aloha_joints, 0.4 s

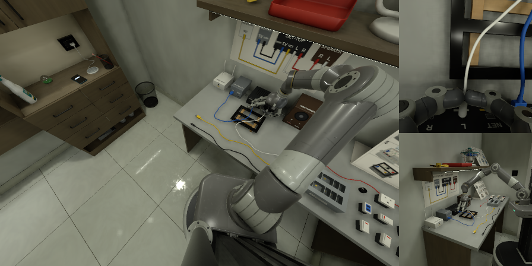R joints 37 46 26 86 -31 61 -89, 659 -167 34, 3 13 -99, 44 89 13, 0, tips 0 -14 158, 30 110 168, 0 9 160, -30 110 168. Torso joints 667. Base. Camera 6 169 741, 51 9 -86, 18 -98 0
[0.637, 0.811, 0.457, 1.496, -0.536, 1.068, -1.555, 0.00, 0.000, -0.014, 0.158, 0.030, 0.110, 0.168, 0.000, 0.009, 0.160, -0.030, 0.110, 0.168, 0.667, 0.000, 0.000, 0.000]

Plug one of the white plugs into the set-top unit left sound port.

[0.640, 0.795, 0.458, 1.518, -0.537, 0.998, -1.538, 0.00, 0.000, -0.012, 0.157, 0.030, 0.109, 0.169, 0.000, 0.005, 0.158, -0.030, 0.110, 0.169, 0.667, 0.000, 0.000, 0.000]
